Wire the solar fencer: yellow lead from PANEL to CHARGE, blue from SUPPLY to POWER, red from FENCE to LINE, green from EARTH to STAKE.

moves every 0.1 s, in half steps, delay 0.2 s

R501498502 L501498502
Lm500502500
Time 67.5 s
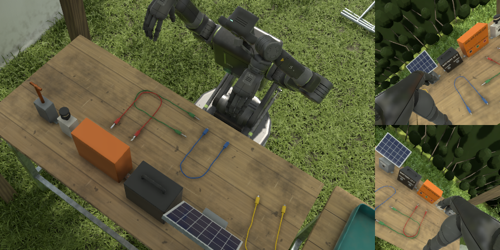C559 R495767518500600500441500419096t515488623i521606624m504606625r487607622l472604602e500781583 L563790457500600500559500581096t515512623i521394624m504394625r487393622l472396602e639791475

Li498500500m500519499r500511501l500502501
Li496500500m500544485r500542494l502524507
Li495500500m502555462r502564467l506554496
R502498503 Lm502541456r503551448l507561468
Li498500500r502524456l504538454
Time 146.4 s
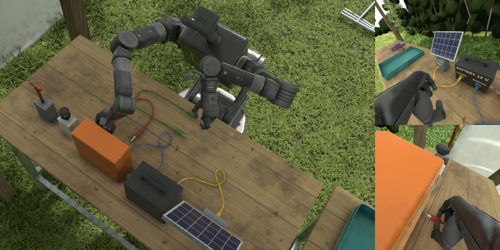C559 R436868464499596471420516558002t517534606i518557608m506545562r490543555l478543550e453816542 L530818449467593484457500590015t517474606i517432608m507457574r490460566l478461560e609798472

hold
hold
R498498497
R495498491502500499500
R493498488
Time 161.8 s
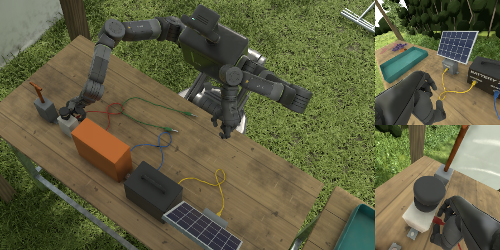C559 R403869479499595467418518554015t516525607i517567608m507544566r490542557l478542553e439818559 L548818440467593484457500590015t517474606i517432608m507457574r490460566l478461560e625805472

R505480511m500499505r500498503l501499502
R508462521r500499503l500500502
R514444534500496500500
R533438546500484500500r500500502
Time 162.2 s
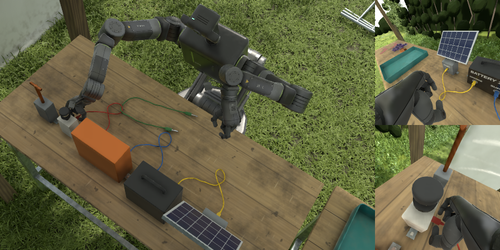C559 R404866480499595467418518554016t517525607i517569608m507544574r490539563l478540558e439816561 L548818440467593484457500590015t517474606i517432608m507457574r490460566l478461560e625805472

R559442553499468503500r500501502e486460577
R583452555499454506500l501499501
R597460555499444506500
R603470549499440506500
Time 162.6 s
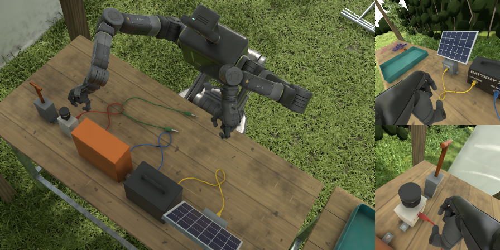C559 R410856487501594467412517545015t517526607i517569608m507543574r490539565l478540559e437810571 L548818440467593484457500590015t517474606i517432608m507457574r490460566l478461560e625805472

R605478541499438506500
R612486529499436506500
R616496520498438504500e496500535
R617504510496438505500e500500519
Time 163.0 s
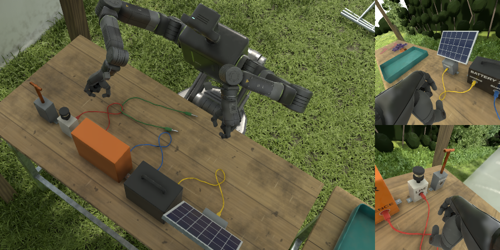C559 R431850497510594468401513507015t517526607i517569608m507543574r490540566l479539560e434807588 L548818440467593484457500590015t517474606i517432608m507457574r490460566l478461560e625805472

R619510502495438503500e500502507
R618510500495438503500e500504496
R617510499494440501500e498504489
R619512499494440501500e498504482
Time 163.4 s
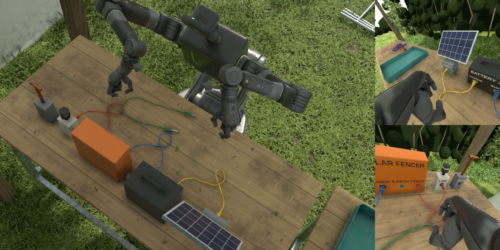C559 R455850500519594472407508464015t517526607i517569608m507543574r490540566l479539560e433807593 L548818440467593484457500590015t517474606i517432608m507457574r490460566l478461560e625806472

R618514497494440501500e500504474
R617516496496442500500e501504464
R617520496494444499500e506502456
R615526495494452499500
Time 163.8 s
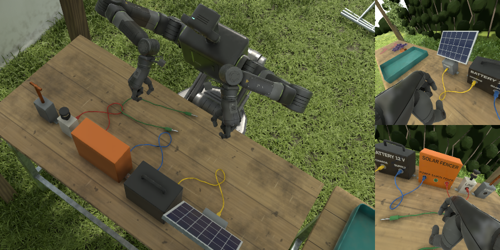C559 R479853500527594478430504429015t517526607i517569608m507543574r490540566l479539560e433808590 L548818440467593484457500590015t517474606i517432608m507457574r490460566l478461560e625805472

R612536494494460499500
R601540492496470498500
R586540494498480497500
R567532494499486498500e524500440
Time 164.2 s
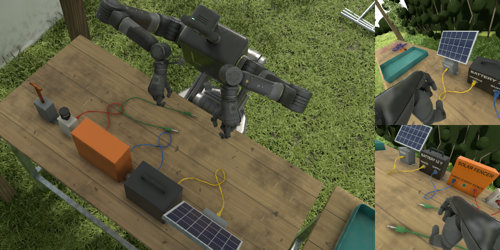C559 R502859499533593486458501409015t517526607i517569608m507543574r490540566l479539560e436807579 L548818440467593484457500590015t517474606i517432608m507457574r490460566l478461560e625805472

R547524497497490499500e521496459
R528512499e513498475
R511504503
hold
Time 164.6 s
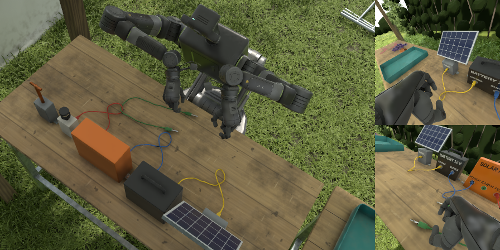C559 R517866497536593489470500405015t517526607i517569608m507543574r490540566l479539560e440807567 L548818440467593484457500590015t517474606i517432608m507457574r490460566l478461560e625805472

hold
hold
R502506503500498500500
R507516503
R511532503
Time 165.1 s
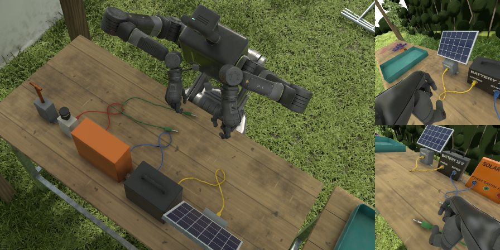C559 R519867497536593489470500405015t517526607i517569608m507543574r490540566l479539560e441807565 L548818440467593484457500590015t517474606i517432608m507457574r490460566l478461560e625805472

R515542502500498500500
R517546501
R516544499
R513536499
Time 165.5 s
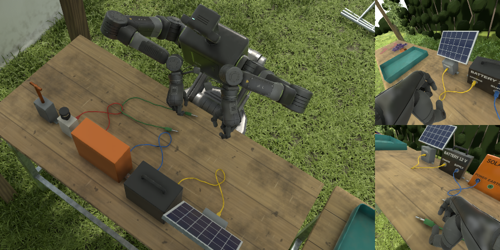C559 R521873497536593489471500404015t517526607i517569608m507543574r490540566l479539560e442810562 L548818440467593484457500590015t517474606i517432608m507457574r490460566l478461560e625805472

R510524501500500500500e506512480
R504510502e503500493
hold
R499500503
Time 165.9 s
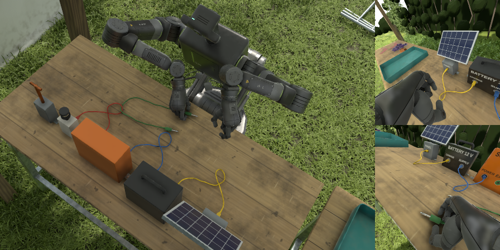C559 R524880497536593490472500404015t517526607i517569608m507543574r490540566l479539560e443814556 L548818440467593484457500590015t517474606i517432608m507457574r490460566l478461560e625805472

hold
Ri500499500
hold
Ri499499500
R501498502t500505500i500495500
R500494500500502500500
Ri501495500
